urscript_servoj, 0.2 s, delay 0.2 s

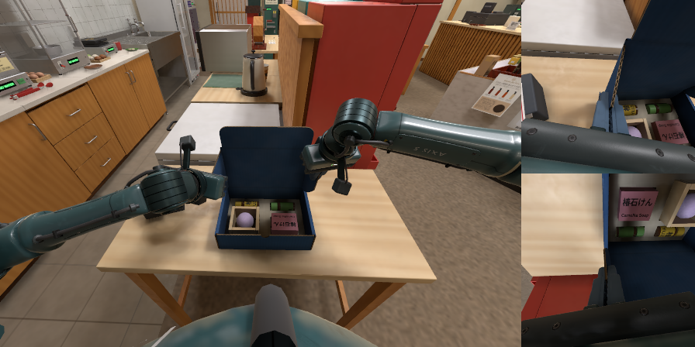R joints 88 40 -87 109 -112 80 56, 508 -120 187, 40 8 -91, -25 97 -3, 2. L joints 51 47 -64 128 20 -74 60, 501 138 171, 79 -16 -59, -22 -98 -4, 2. Torso joints 402. Base. Camera 112 4 536, 75 3 -66, 4 -100 0
servoj([1.5302, 0.6896, -1.5154, 1.9059, -1.9520, 1.3920, 0.9835]) # right
rq_move(250) # right
servoj([0.8880, 0.8289, -1.1194, 2.2312, 0.3442, -1.3002, 1.0517]) # left
rq_move(251) # left
set_torso([0.402])
set_base([0.000, 0.000, 0.0000])

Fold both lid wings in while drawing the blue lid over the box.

servoj([1.4883, 0.6618, -1.5822, 2.0745, -2.2336, 1.4648, 1.4730]) # right
rq_move(255) # right
servoj([0.7481, 0.6740, -1.2305, 2.2382, -0.1331, -1.5270, 1.3354]) # left
rq_move(255) # left
set_torso([0.403])
set_base([0.000, 0.000, -0.0002])
